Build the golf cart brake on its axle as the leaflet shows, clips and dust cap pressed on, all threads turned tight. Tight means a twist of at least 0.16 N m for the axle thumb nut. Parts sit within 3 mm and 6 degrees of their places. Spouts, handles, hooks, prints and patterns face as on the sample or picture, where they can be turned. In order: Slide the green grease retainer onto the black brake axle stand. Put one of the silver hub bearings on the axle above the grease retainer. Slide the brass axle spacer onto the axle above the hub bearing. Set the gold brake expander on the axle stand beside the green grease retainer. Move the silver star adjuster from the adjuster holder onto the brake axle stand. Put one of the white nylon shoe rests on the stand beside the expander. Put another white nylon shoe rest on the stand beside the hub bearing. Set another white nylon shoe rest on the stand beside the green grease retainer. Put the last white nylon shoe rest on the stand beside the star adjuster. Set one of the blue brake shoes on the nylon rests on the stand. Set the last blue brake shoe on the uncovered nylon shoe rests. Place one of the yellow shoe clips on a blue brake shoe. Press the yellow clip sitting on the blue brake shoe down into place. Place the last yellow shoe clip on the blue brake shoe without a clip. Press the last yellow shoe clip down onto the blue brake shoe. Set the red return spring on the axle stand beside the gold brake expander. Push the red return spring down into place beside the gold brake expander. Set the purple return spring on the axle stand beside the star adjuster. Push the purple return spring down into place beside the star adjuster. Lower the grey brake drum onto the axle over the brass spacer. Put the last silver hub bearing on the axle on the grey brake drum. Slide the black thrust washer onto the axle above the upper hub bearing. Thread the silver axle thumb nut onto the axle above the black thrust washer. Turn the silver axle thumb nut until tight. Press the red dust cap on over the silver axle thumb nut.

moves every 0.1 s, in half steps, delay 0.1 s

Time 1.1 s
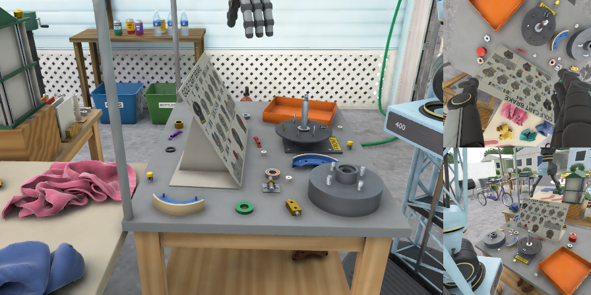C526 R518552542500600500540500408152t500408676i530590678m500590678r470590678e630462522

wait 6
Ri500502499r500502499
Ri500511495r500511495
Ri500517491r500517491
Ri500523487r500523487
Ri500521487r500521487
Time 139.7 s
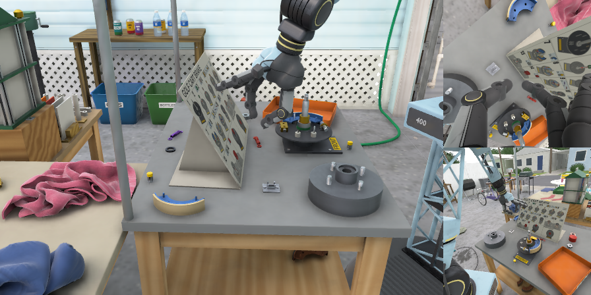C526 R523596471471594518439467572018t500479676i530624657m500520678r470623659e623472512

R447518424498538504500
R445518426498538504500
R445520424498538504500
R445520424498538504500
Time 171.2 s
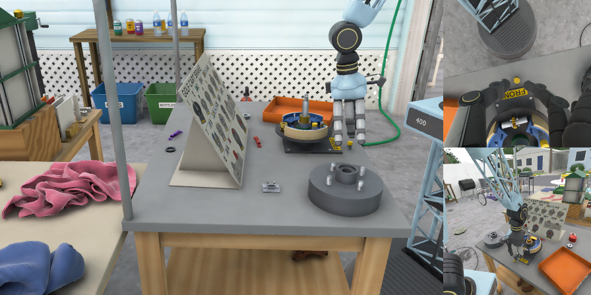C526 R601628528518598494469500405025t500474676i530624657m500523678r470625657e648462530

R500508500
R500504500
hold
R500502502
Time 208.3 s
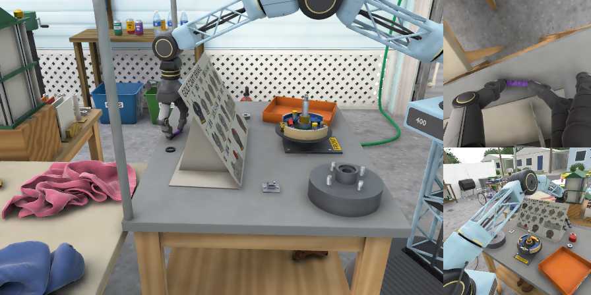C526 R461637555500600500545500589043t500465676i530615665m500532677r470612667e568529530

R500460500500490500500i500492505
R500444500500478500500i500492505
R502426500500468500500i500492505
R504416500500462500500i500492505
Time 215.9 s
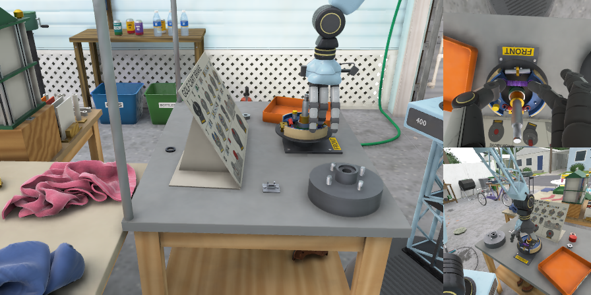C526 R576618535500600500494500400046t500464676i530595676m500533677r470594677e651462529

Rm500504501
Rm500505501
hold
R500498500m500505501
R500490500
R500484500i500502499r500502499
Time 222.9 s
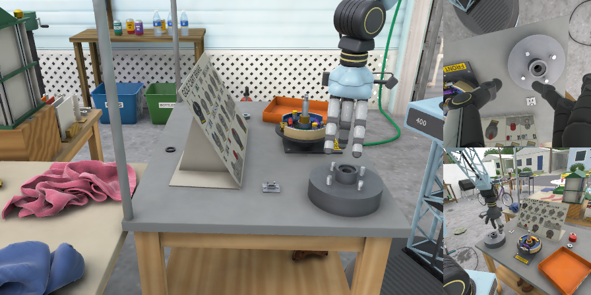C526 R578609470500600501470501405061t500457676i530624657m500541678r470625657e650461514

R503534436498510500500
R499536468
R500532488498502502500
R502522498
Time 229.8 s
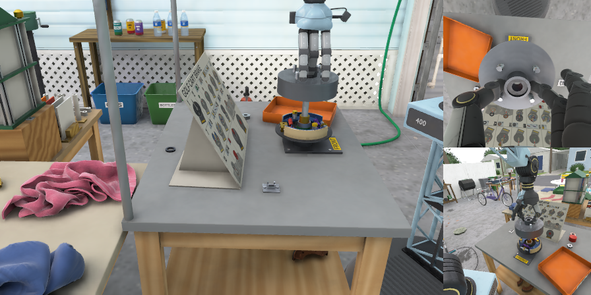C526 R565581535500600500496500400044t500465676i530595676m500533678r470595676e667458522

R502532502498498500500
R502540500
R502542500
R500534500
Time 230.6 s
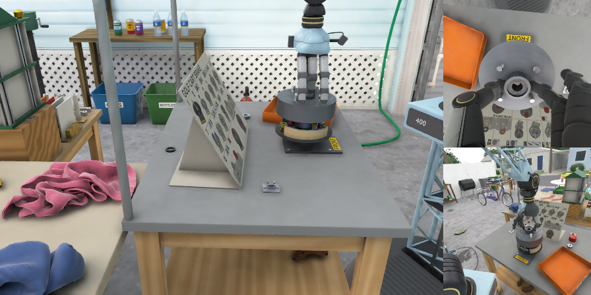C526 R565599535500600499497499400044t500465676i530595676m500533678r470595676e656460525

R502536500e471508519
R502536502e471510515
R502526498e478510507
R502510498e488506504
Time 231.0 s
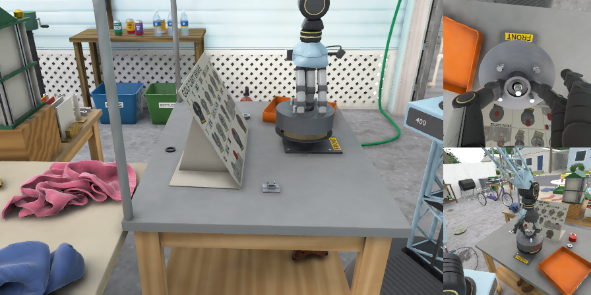C526 R566609535501600498497498400044t500465676i530595676m500533678r470595676e649462529

R502496500e498504500
Re500500498
hold
hold
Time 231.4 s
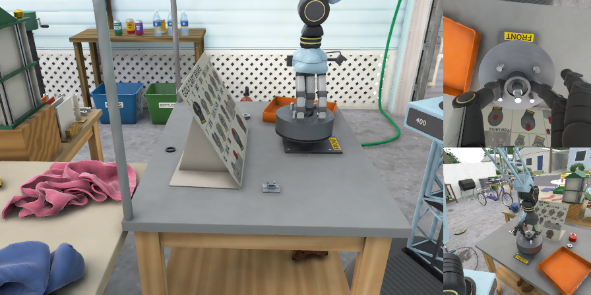C526 R566611535501600498497499400044t500465676i530595676m500533678r470595676e649462529

R502500500t500531490i500501500m500455482r500501499
Rt500512501i500509496m500476495r500509496
Rt500480508i500519489m500513506r500517491
Rt500450503i500521488m500543503r500522487
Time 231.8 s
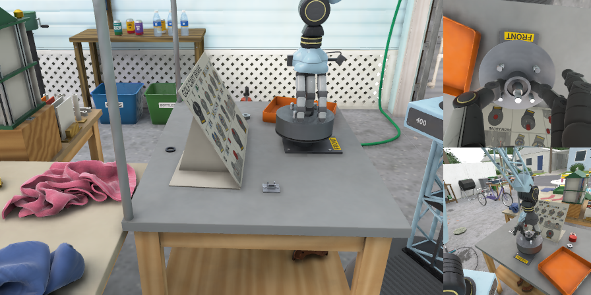C526 R566610535500600499497499400047t500463678i530603673m500534680r470603673e649462529

Rt500446499i500518488m500554499r500518488
Rt500457494i500514489m500545495r500514489
Rt500476493m500523494r500509493
hold
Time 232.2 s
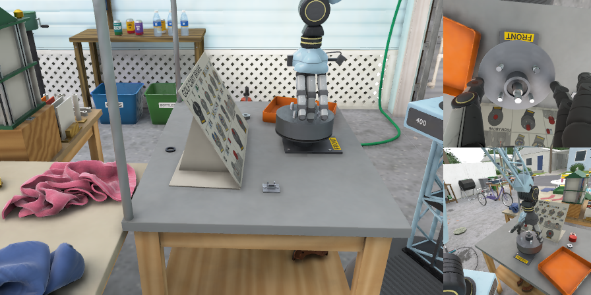C526 R566611535500600499497499400152t500412678i530622659m500587679r470622659e649462529

Rt500495498
R500494500500502500500t500502499i500501499m500498500
R500484502t500506499m500494500
R495472514500508498500t500510499m500491500
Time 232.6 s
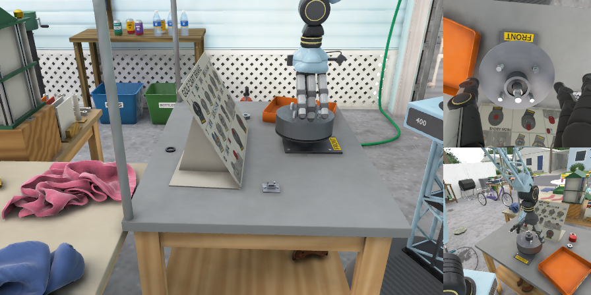C526 R566609535500600499496499400152t500411677i530624657m500587679r470624658e650462529

R487462534500514498500t500510499m500490499
R478466557498520496500t500510500m500489500
R471478577498522496500t500508500m500489500
R466492591498522496500t500507500m500489500
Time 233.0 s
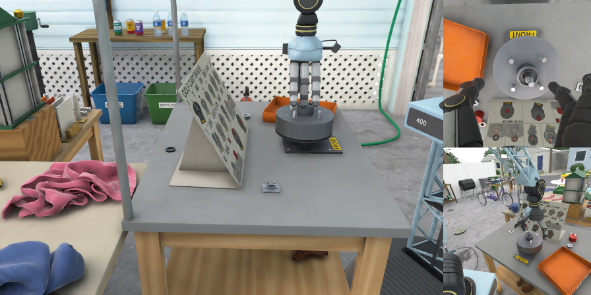C526 R562603546502600497483498401128t500423676i530625657m500574678r470624658e649462531

R464502595498522498500t500506500m500489500
R464510595500520498500t500506500m500489500
R466514595500520498500t500507500m500488500
R466516595500518498500t500508499m500488500
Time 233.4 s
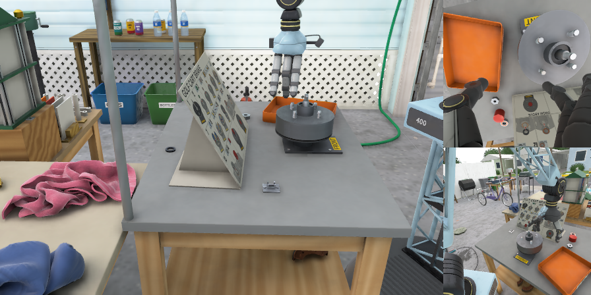C526 R554604566504600495468497405108t500429676i530625657m500560678r470624658e639466540

R466518593500518498500t500508499m500488500
R464520591500518498500t500509499m500489498
R464522591500518500500t500509500m500488493
R464522591500518500500t500509500m500488488
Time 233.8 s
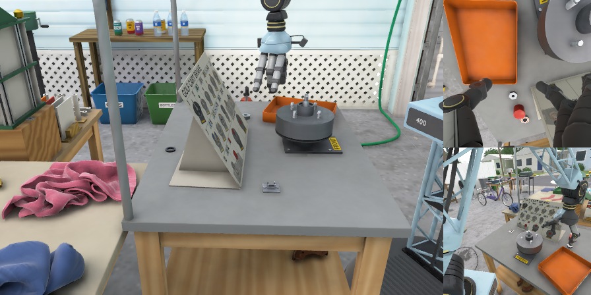C526 R547608586505600494456497410084t500439676i530625657m500546676r470624658e629473550

R461524589500518498500t500510500m500489484
R455524586500520498500t500510500m500496492
R449524582500520498500t500510497m500497493
R443524578500522498500t500510492
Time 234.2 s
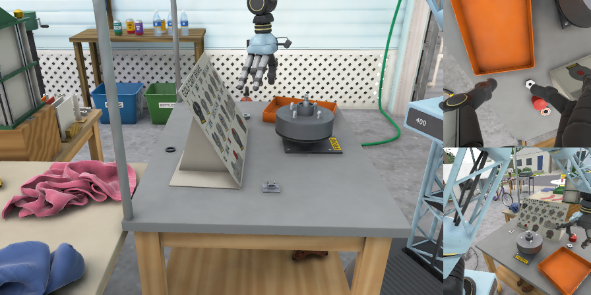C526 R537613604506600492444497418063t500449675i530625657m500536663r470624658e618483561

R435526570500524498500t500511487
R424526553500520500500t500511484
R413524531502510500500t500512494i500498502m500492497r500499500
R408520500t500498501i500501500m500501500r500501499
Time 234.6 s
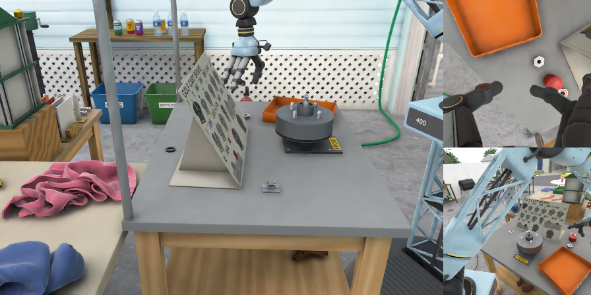C526 R522619616506599490433497426046t500463661i530624657m500533659r470623659e604497569

R409516470t500498500m500501501
R414512451t500500498i500501500m500500501
R418510441t500501495m500502501r500504496
R422514437500500502500
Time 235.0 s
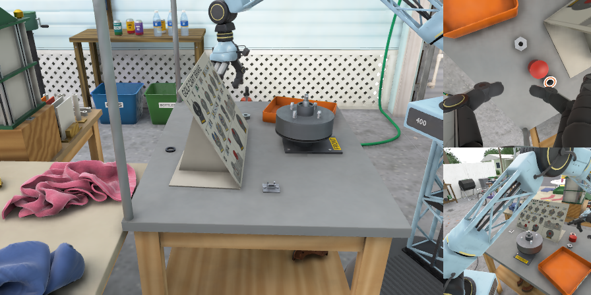C526 R503622607507599491433498426045t500464660i530625656m500532660r470622659e593506566

R424518437
R430526443r500504496
R444534454r500503497
R463536469
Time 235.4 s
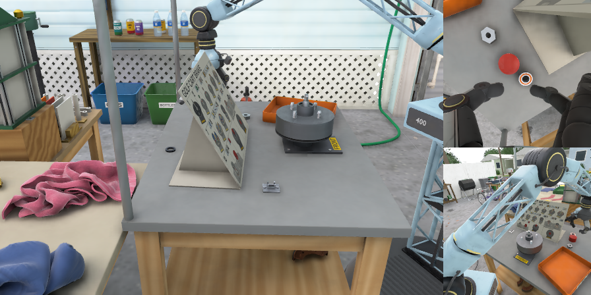C526 R489627596506599491433498426047t500463658i530624658m500534660r470621660e584515562

R483534485
R494528496
R500522500r500503497
R500514500
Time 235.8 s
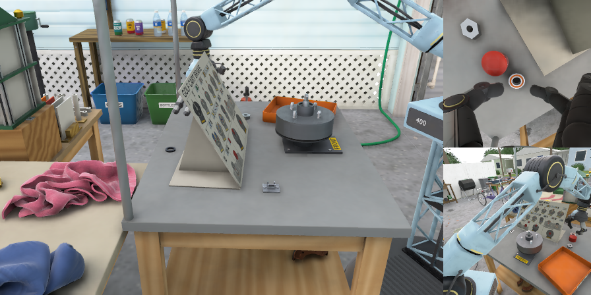C526 R486633594506599491433497426048t500463658i530623658m500534660r470620661e581519562

R500510500
R500506500r500503497
R502504500
Rr500503497
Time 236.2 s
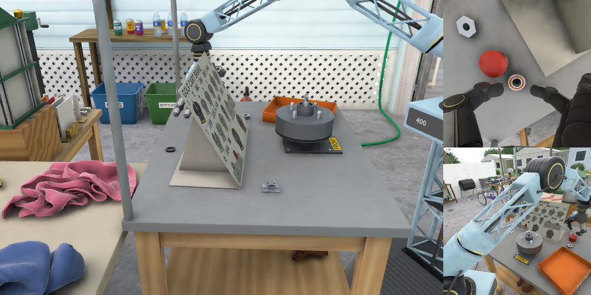C526 R486635594506599491433497426048t500463658i530623658m500534660r470618662e581520562

Rr500506494
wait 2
R500508498
R500516498
R500526498
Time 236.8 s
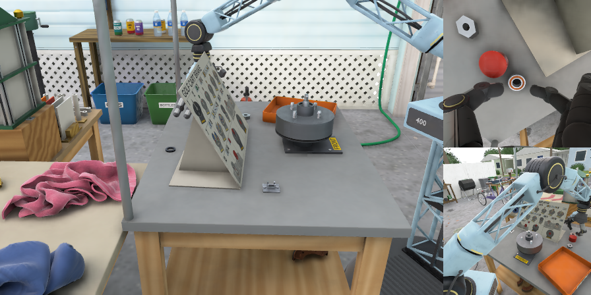C526 R486636593506599491433497426048t500463658i530623658m500534660r470619662e581520562

R500528500
R500524500
R500516500
hold
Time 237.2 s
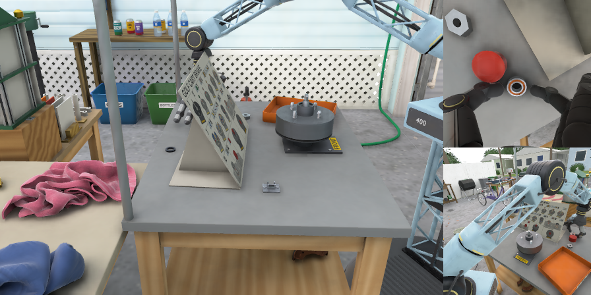C526 R486641593506599491433497426048t500463658i530623658m500534660r470619662e579523562

R500502500
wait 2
Rt500503500m500497500
Rt500504500m500495500
Rm500495500
Rt500503500m500495500
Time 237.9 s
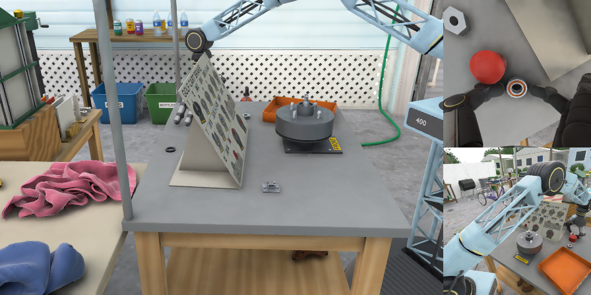C526 R486642594506599491433497426042t500466658i530623658m500531660r470619662e579523562

Rt500505500m500495500
Rt500505500m500495500
Rt500505500m500495500
Rt500499500m500499500
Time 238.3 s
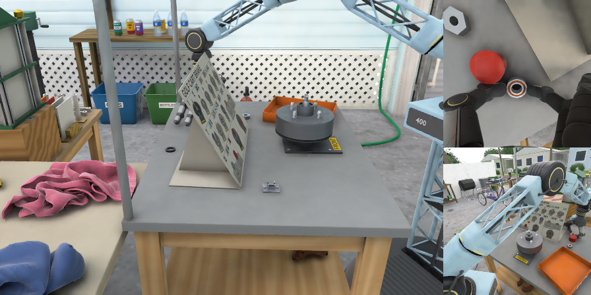C526 R486642594506599491433497426033t500470658i530623658m500526661r470619662e579523562

Rt500500499m500496498r500505496
Rt500501498i500497502m500495497r500502498
R500496500t500503499i500495504m500494498r500499500
R500490500i500495504r500497502
R502480500500502500500t500504499i500498501r500499501
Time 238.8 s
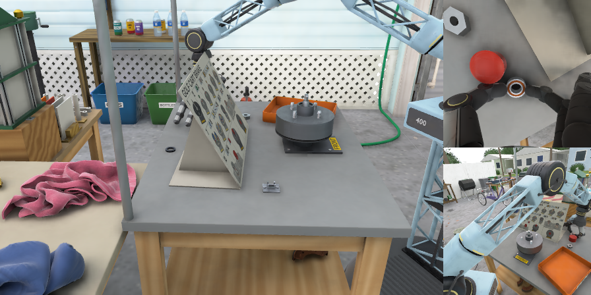C526 R486641594506599491433497426031t500470657i530617664m500524659r470616664e580523562

R502470500500504500500i500500499m500495498r500501499
R514456507500508500500t500505498i500500499m500494497r500501499
R531440515500514500500t500506498i500501500m500492497r500498501
R557432526500520500500i500501500r500494504
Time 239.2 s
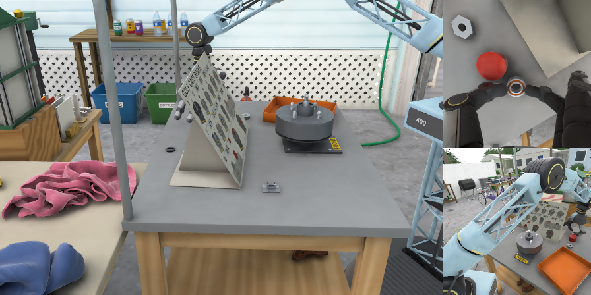C526 R488634594505599491430497429030t500470658i530610669m500524660r470614665e583516562

R577438535500524500500t500507498i500500499m500491497r500492505
R590452542500524498500i500498501r500492505
R596462546500522498500i500497502m500490496r500492505
R598468544500520498500t500506497r500492504
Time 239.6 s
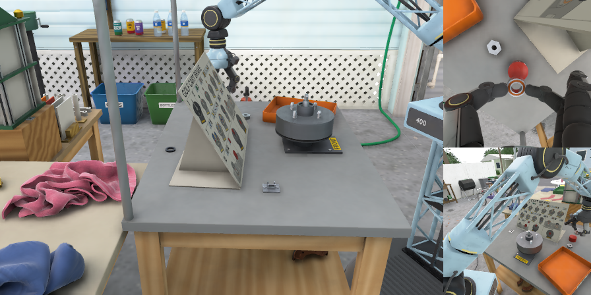C526 R504623602504599490419497442030t500471658i530606671m500525661r470606671e596501563

R602472542500520500500
R603472528500522500500i500503498r500495502
R604466508498524498500r500495502
R601462484498526498500
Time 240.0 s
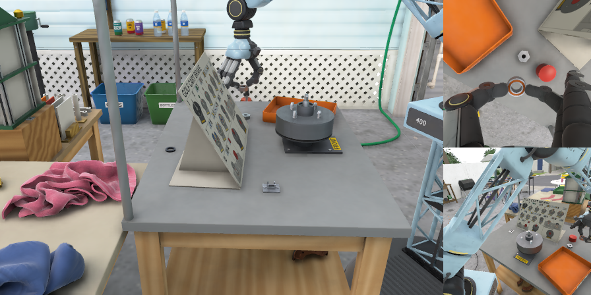C526 R526617609501599490411497455030t500471658i530605672m500525661r470599674e611488561

R592458460500528498500
R579456435500528498500
R565458418500526498500
R554460410500524498500
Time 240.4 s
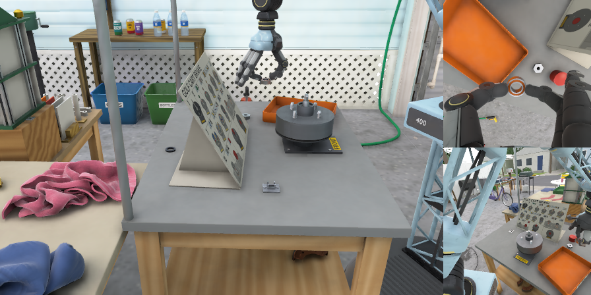C526 R544608599499599490403497474030t500471658i530605672m500525661r470596676e626474550

R544460404500522498500
R536462397498522498500
R530464397498520498500
R528466397498520498500
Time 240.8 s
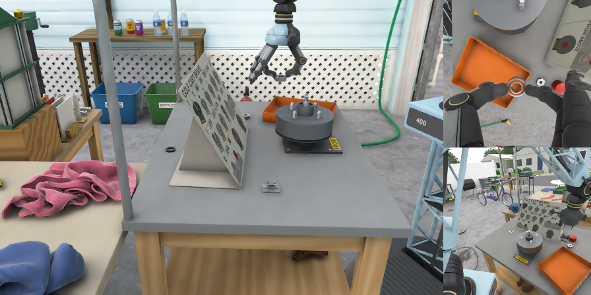C526 R554600579498599490400497491030t500471658i530606672m500525661r470596676e640466537

R526466395498520498500
R526468395498520500500
R526472395500520500500
R528476395500522500500
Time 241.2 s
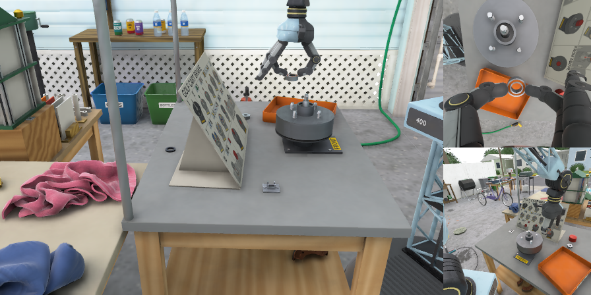C526 R559594557496599490400497506030t500471658i530606672m500525661r470596676e653461527

R526482397498522498500
R521496415498520498500
R514514441498516500500
R509524466498510500500
